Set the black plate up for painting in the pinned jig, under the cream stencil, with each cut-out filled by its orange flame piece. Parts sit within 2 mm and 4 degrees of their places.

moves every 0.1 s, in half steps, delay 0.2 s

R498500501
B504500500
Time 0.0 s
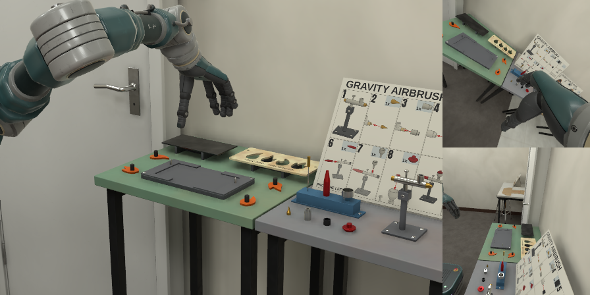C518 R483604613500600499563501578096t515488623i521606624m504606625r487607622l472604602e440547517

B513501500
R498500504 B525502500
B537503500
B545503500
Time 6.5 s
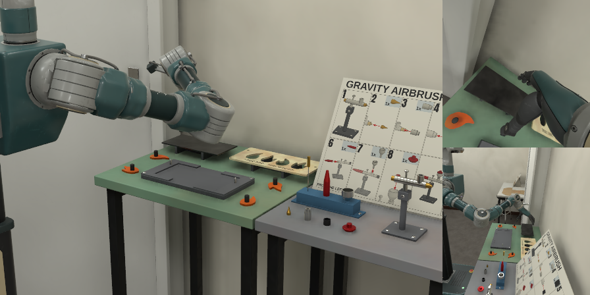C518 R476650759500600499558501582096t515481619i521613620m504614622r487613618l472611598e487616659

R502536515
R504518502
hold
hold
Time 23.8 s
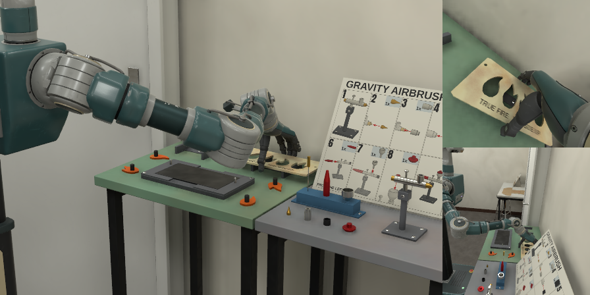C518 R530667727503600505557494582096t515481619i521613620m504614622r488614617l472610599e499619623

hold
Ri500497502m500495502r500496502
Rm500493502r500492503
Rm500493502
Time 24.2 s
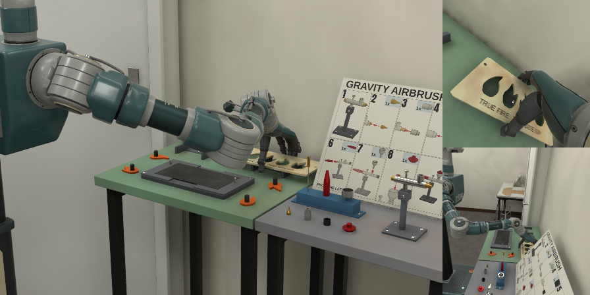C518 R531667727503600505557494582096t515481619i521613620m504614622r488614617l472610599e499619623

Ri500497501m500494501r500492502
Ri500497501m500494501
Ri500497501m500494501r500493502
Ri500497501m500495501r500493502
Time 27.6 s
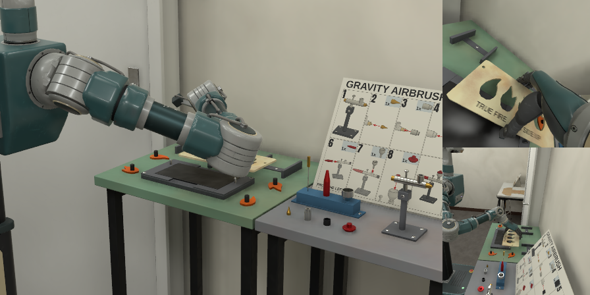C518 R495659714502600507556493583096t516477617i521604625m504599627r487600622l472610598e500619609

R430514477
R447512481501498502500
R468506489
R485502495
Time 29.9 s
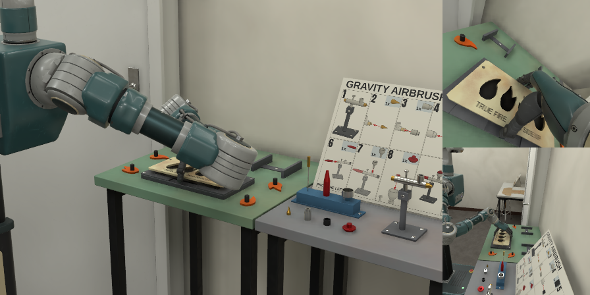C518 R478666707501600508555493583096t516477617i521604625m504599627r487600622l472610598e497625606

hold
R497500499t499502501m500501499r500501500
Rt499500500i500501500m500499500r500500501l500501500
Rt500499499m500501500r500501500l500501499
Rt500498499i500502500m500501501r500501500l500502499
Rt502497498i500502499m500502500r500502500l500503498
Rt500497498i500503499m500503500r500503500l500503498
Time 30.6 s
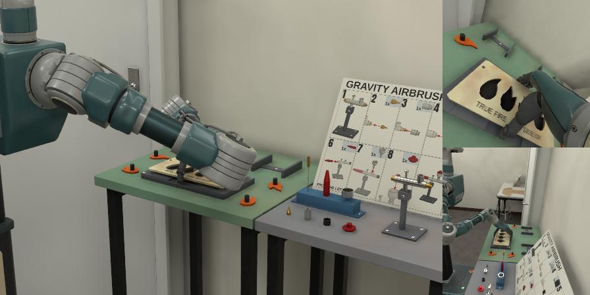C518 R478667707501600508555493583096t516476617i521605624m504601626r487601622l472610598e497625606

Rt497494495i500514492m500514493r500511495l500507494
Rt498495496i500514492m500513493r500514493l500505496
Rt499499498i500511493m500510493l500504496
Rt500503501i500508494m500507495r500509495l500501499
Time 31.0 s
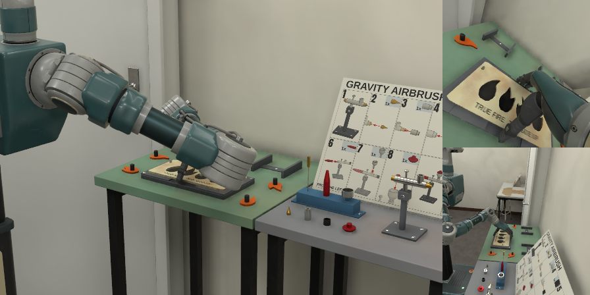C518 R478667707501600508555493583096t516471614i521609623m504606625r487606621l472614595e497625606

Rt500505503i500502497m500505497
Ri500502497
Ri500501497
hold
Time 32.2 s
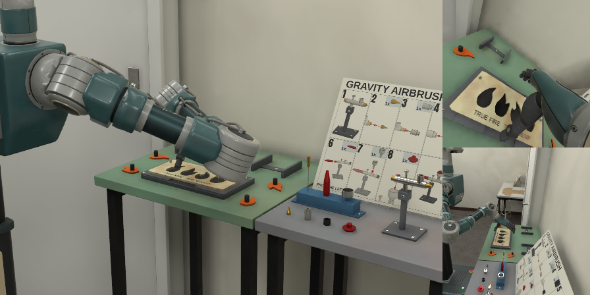C518 R477655709501600508559493581096t515474615i521619615m504620617r487621613l472618592e499622610

R439496588496528498500
R439498588496530498500e448512636
R437498586497530499500e441504627
R437498586497528499500e433500617
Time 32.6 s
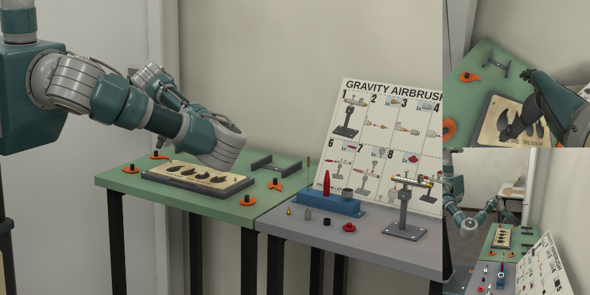C518 R465651726503600505574494568096t515474615i521619615m504620617r487621613l472618592e493626637

R437500586497528499500e431482611
R442500582497528499500e441456600
R455498562500520500500e458450574
R473496540502512499500e476460545
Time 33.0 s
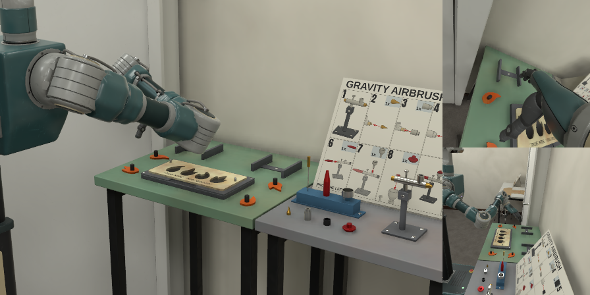C518 R454651742503600502585496552096t515474615i521619615m504620617r487621613l472618592e479625664

R489498516502506499500e489478521
hold
hold
hold
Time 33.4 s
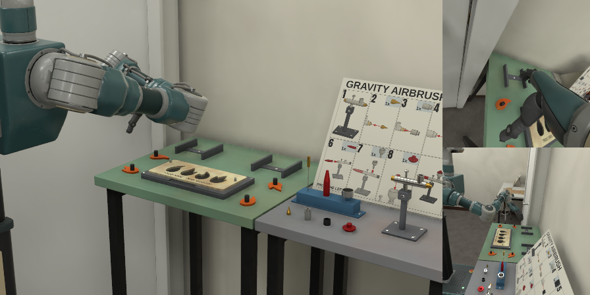C518 R447650752504600502591496542096t515474615i521619615m504620617r487621613l472618592e472616675

hold
Rt500501502i499498502m500493502r500499500
Rt503505504i497494505m499467501r500477505l500491507
Rt500510506i495489507m500435481r501438493l503460515
Rt501512506i496488506m502437461r502427466l506430497
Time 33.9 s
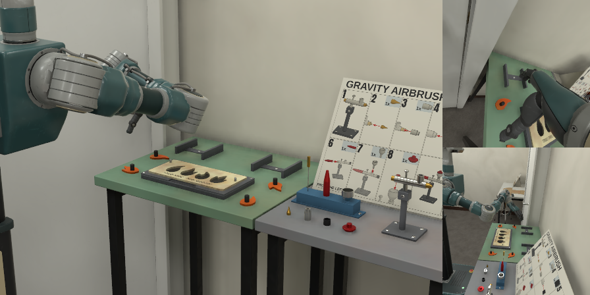C518 R447650752504600502591496542096t515474615i521619616m504618617r487620613l472618592e472616675

Rm504462463r502449451l507435464
Rm502488479r502483464l504466457
Rt499502501m500498493r501497484l501493474
Rm500499495l501500493
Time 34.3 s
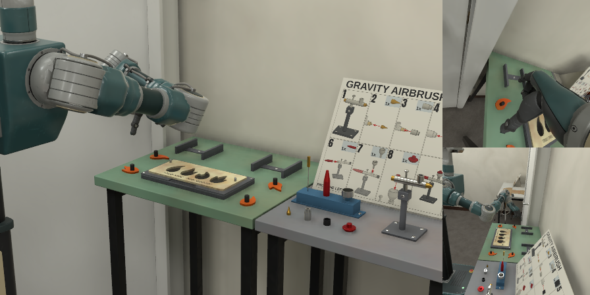C518 R447650752504600502591496542079t516484621i516608623m505549590r489548594l476558600e472616675

Rr500500498l501500498
Ri499500500r500500498l501500498
Rm500500499l500500498
Rl500500498
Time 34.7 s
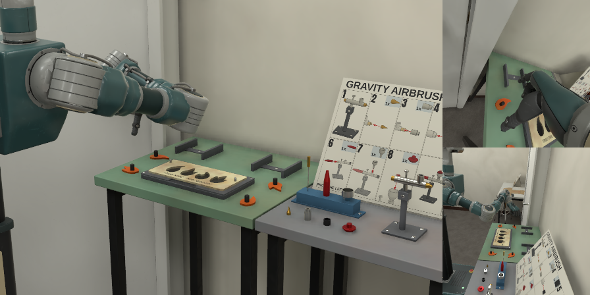C518 R447650752504600502591496542072t515488623i516606623m506543575r490541568l479539563e472616675

R497502499t500503501i500490502l500500498
R498520501t500508501i500485502
R500540500t500511501i500483501
R500544500t500511500i500487500
R499536498t499511500i500488500
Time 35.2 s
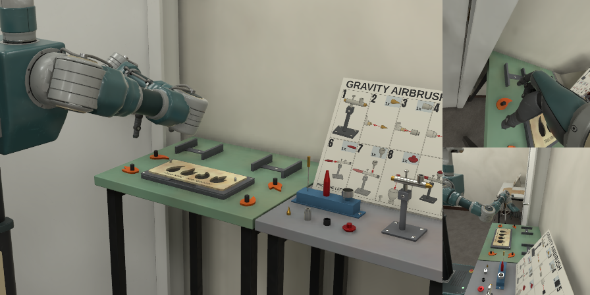C518 R447654752504600502591496542060t516494624i515594625m506544575r490540566l479539560e472617675

R499522498t499512500i500487500
Rt500513500i500488500
Rt500512500i500495500
Rt500511500i500495500
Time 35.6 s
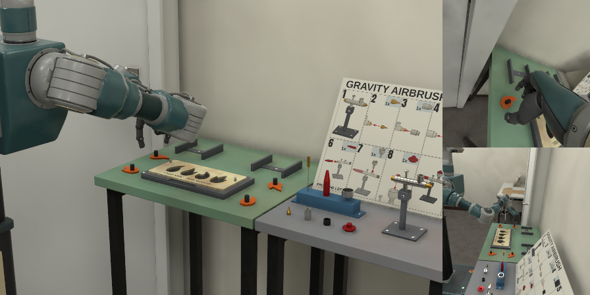C518 R448660752504600502591496542037t515508624i515577625m506544575r490540566l479539560e471621673

Rt500509500
Rt500501499i500494499m500500499r500500499l500500499
Rt501511498i502484497m500500497r500500497l500500498
Rt500502500i500499500m500500501r501500500l501500500
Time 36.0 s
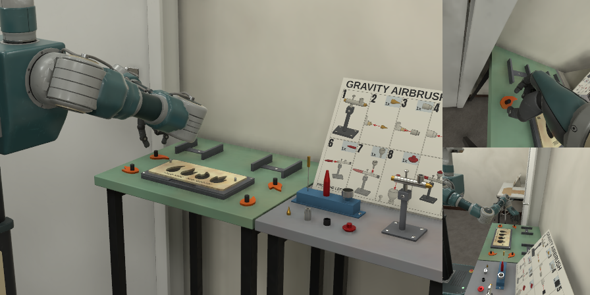C518 R448660752504600502591496542022t515520624i515571625m506543574r490540566l479539560e471621673

R497502499t500507499i500496499m500501500r500501500l501500500
R497510499t500497501i499507501m500500502r500500502l500500501
R497520499t500498501i499505501
R497530499
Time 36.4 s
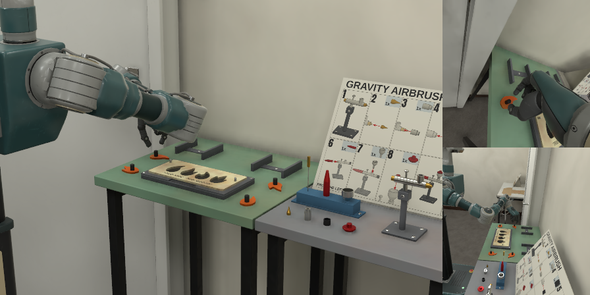C518 R448661752504600502591496542012t515527623i516564624m506544574r490541565l479539559e471621673

R497528499
R497520499
R497510499
R497504499
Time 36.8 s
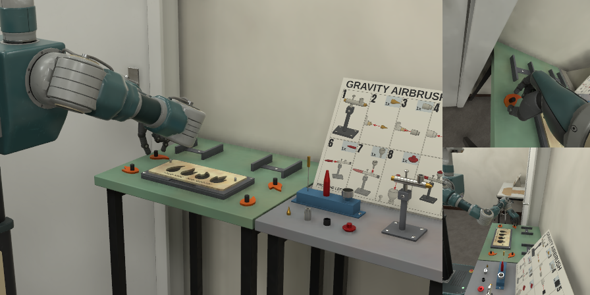C518 R448666752504600502591496542018t515524625i515569625m506543575r490540566l478539560e470624672

hold
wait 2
Rt500506500i500495500
hold
Rt500506500i500495500
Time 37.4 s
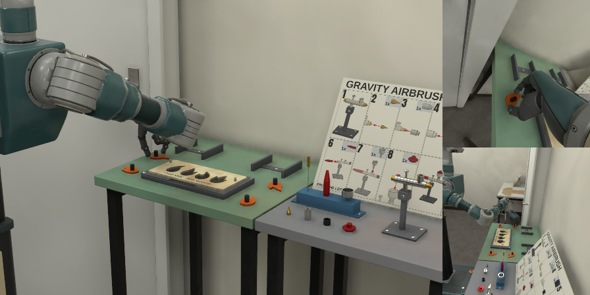C518 R448667752504600502591496542018t515524625i515569625m506543575r490540566l478539560e470624672

Rt500505500i500495500
Rt500504500i500495500
Rt500505500i501495500
Rt500505500i501494500
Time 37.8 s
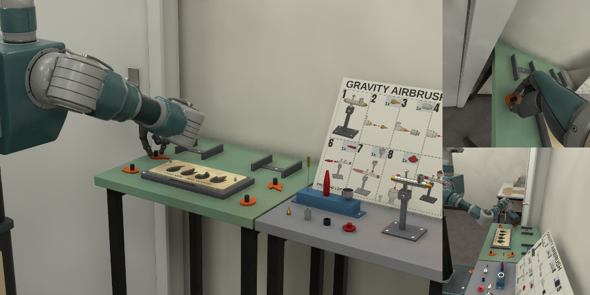C518 R448667752504600502591496542006t515531625i515563626m506543575r490540566l478539560e470624672

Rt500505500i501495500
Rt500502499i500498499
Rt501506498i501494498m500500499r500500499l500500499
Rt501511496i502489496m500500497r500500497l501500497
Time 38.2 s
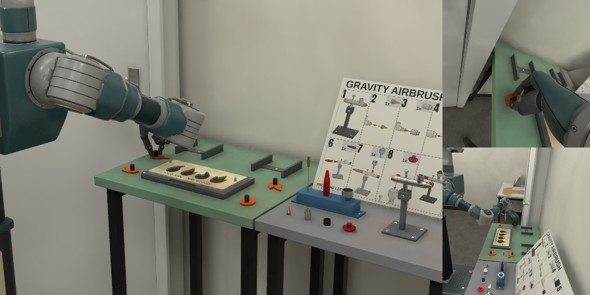C518 R448667752504600502591496542001t515535625i516559626m506543575r490540566l478539560e470624672

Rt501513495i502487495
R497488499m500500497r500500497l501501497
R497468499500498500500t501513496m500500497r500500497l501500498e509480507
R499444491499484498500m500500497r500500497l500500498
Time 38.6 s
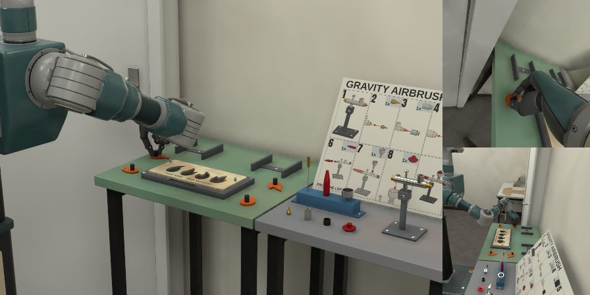C518 R448667752504600502591496542000t515536624i516557625m506543572r490540564l479539557e470624672

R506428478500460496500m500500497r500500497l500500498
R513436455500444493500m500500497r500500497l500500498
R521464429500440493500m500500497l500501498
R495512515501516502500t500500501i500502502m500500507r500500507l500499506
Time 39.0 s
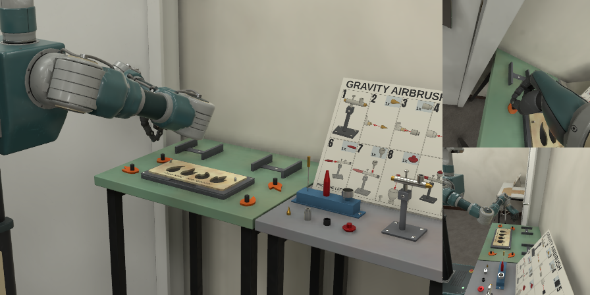C518 R449655749506600503580494560000t515541623i517552623m506544568r491540560l479540554e476619670

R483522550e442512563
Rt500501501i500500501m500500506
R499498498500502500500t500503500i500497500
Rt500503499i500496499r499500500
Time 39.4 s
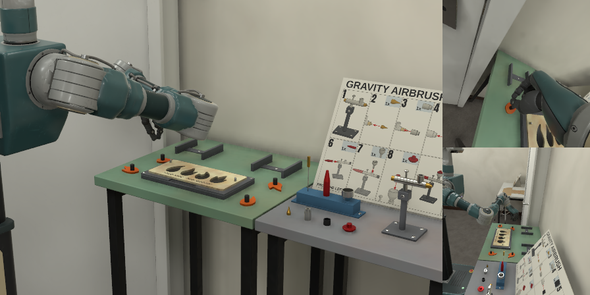C518 R448655749506600503580494559000t515541624i517554625m506543573r491540565l479539558e478619669

R500500496500502500500t501504498m500500499r499500499l500500499
R503506493500508500500t501497499i500502499
R508514486501514502500t500488500i499512500m499500500
R513520476499520503500t500483501i499516500m500500501r500500501l500500501
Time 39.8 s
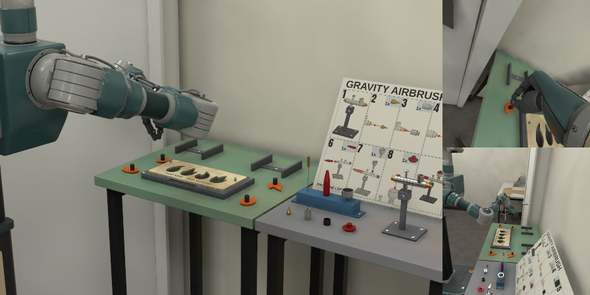C518 R449655749506600503581494558000t515541624i516553625m506543574r490540566l479539559e478618669

R516520472499524503500i499514501
R513514478499520503500
R508510486501512502500
hold
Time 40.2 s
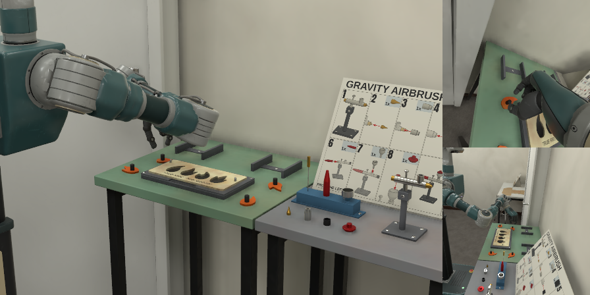C518 R452659744504600502589496545016t515525624i516569626m506544574r490540566l478539560e478622666

hold
hold
hold
R498508501
R498516501
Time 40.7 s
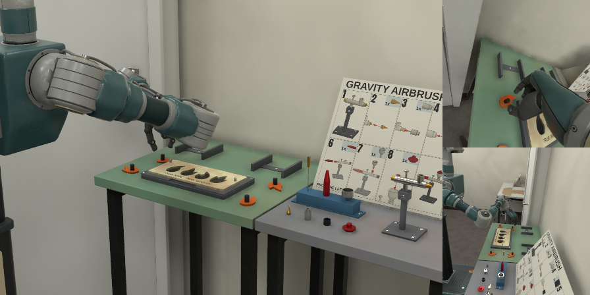C518 R453660743503600503591496542018t515524625i515570626m507544574r490540566l478539560e479623665

R497526502
R497530502
R496524500499500498500
R497514499
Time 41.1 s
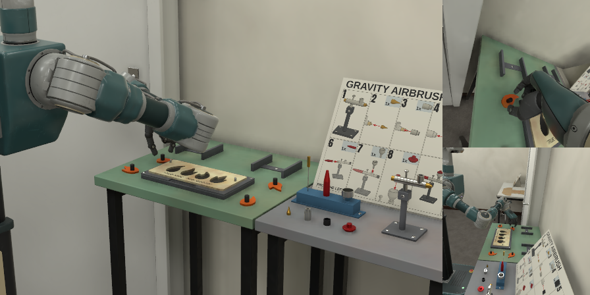C518 R453663743503600502591496542018t515524625i515570626m507544574r490540566l478539560e478624665

hold
R497502499
hold
hold
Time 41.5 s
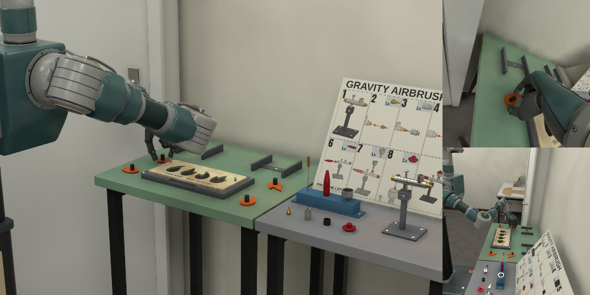C518 R453667743504600502591496542018t515524625i515570626m507544574r490540566l478539560e477626664

Rt500504500i500496500
Rt500506500i500494500
Rt500506500i500493500
Rt500505500i500493500
Rt500505500i501493500
Rt500505500i501493500
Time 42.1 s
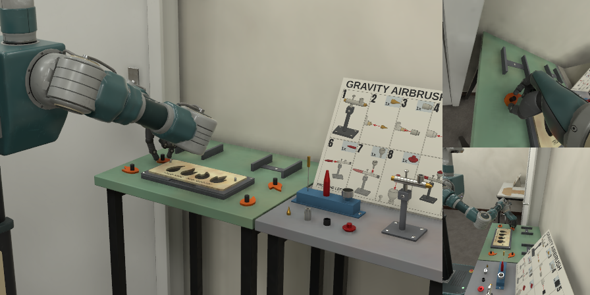C518 R453667743504600502591496542010t515529625i515565626m507544574r490540566l478539560e477626664

Rt500505500i501493500
Ri500494500
Rt500505498i501493497m500500499r500500499l501500499
Rt501510496i502489495m500500497r500500497l501500497
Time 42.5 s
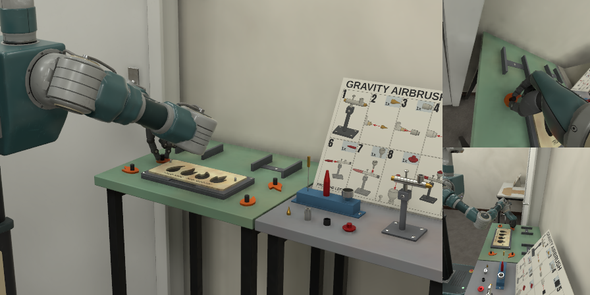C518 R453667743504600502591496542002t515533625i516558627m507544574r490540566l478539560e477626664

R497496499t501514495i502487494
R497480499500498500500m500500497r500500497l501500497e507484503
R499460498500490500500i502487495m500500497r500500497l501501497
R500442493500472496500m500500497r500500497
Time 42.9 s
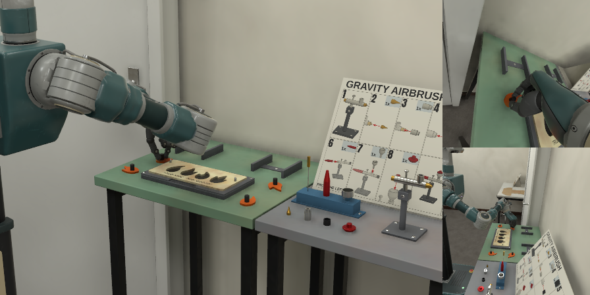C518 R453667743504600502591496542000t515534624i516556626m507544572r490540564l479539558e477626664

R502434480499454494500m500500497r500500497l500500498
R508448458500444493500m500500497r500501497l500500498
R512468439501442495500e567472413
R514486426501442495500m500500497r500501498l500501498e566476395
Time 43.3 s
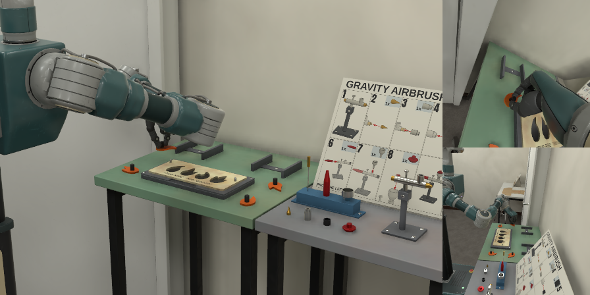C518 R454656741506600503580494559000t515534624i516556625m507544568r490540561l479540555e483619662

R513496425503442493500e557480384
R513500425503444493500m500500497r500501498e547480376
R513504425504444495500e536476369
R513522432504444495500m500501498r500501499l500501499e524478369
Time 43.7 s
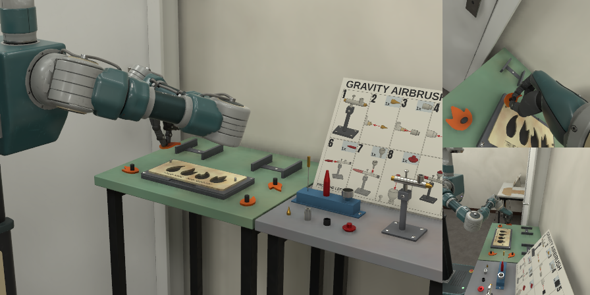C518 R457652727509599508547489588000t515534624i516556625m507544565r490541558l478540552e497614640

R510538443505448497500
R506540466502468499500
R503534489r500501499
R498522501
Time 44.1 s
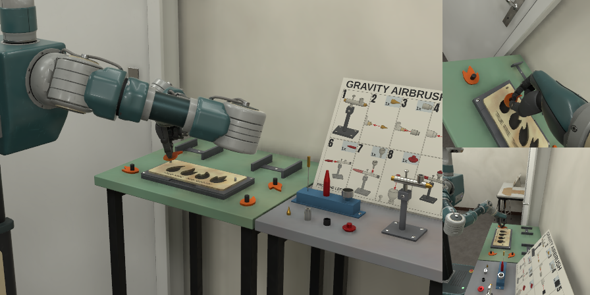C518 R460656712509599515507485599001t515534624i516556625m507545563r490542557l478541551e503610614

hold
hold
hold
R502500503
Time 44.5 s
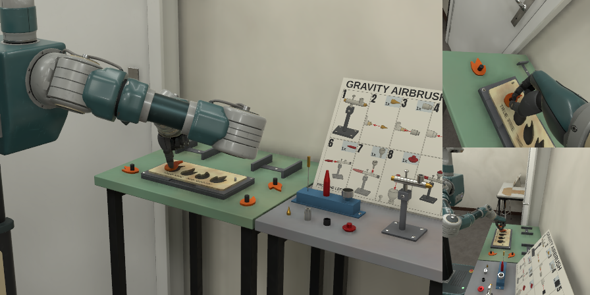C518 R461661711508599515503485599001t515534624i516556625m507545563r490542556l478541551e503611611

R505502509502498499500
R501502506
R498504501
R497504499
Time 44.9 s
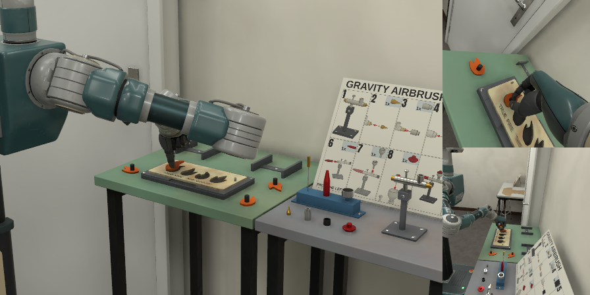C518 R462661711508599515503485599001t515534624i516556625m507545563r490542556l478541551e503611611

R497504499
R496504498
R495502496
hold
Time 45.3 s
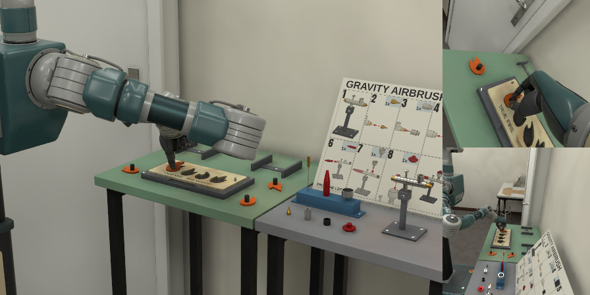C518 R462662712508598516502484599001t515534624i516556625m507545563r490542556l478541551e503612611

R496502498497500502500
R498504501493500504500
R499504503490500506500
R500502504487500510500
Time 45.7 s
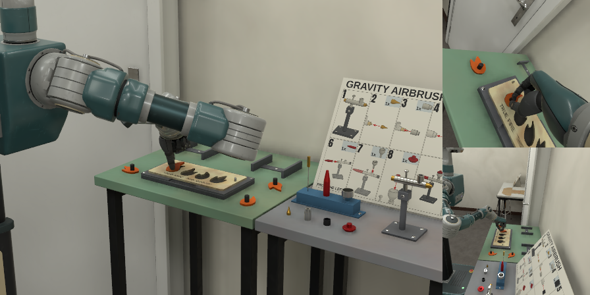C518 R462662711507599515502485599001t515535624i516556626m507545563r490542556l478541551e503612611

R500500507486500511500
R499500505490500506500
hold
R497498499
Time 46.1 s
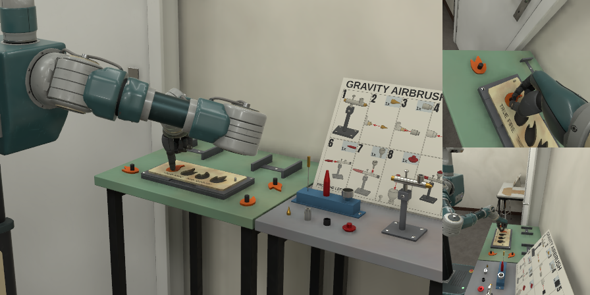C518 R462663712501600506503494600001t515535624i516556626m507545563r490542556l478541551e503610614

hold
Rt502510497i502490496
Rt501503499i501497499
Rt500499500i500501500
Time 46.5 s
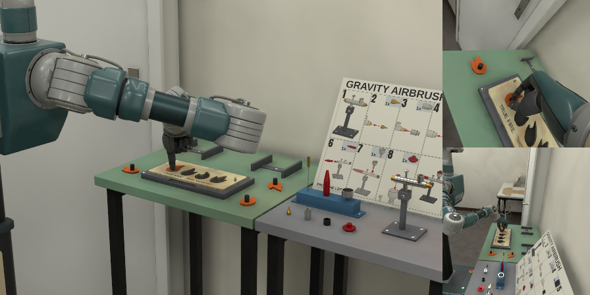C518 R462663712500600504503496600001t515535624i516556626m507545563r490542556l478541551e503609615

Rt500499500i500501500
Rt500498500i500502500
Rt500498500i500502500
Rt500495500i499507500m500500502r500499501l500499501
